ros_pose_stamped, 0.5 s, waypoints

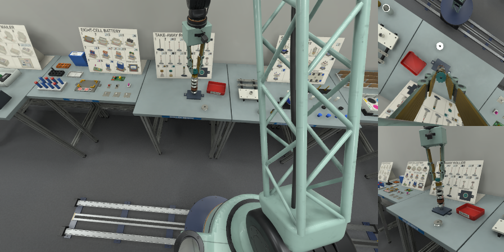R 806 237 223, 0 0 -100, -42 91 0, 34. Camera 49 215 788, 53 4 -85, 8 -100 0
pose: {position: {x: 0.8056, y: 0.2368, z: 0.2233}, orientation: {x: 0.215, y: -0.977, z: -0.001, w: 0.001}}
gripper: {position: 0.0341}

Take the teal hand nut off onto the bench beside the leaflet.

pose: {position: {x: 0.8054, y: 0.2370, z: 0.2233}, orientation: {x: 0.589, y: -0.808, z: 0.000, w: -0.003}}
gripper: {position: 0.0234}
